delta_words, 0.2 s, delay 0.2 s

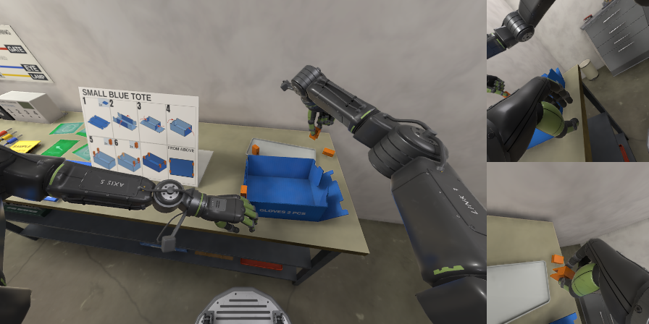R 278 385 537, 11 98 -17, 84 1 55, 5, tips 15 30 124, 16 56 125, 7 45 64, -10 42 57, -22 40 51. L 0 477 201, 42 91 -2, -91 42 1, 31, tips 15 -24 124, 21 -69 125, 4 -70 125, -13 -70 121, -28 -72 109. Base. Head 0 46. Camera 519, 0 72 70, 100 0 0

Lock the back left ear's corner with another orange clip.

R left 22 up 27 near 13 ccw 12 close 5t505532486i507469482m500500499r500500500l500501499 L right 0t500500500i500499500m500500500r501501500l500500500 B500500500
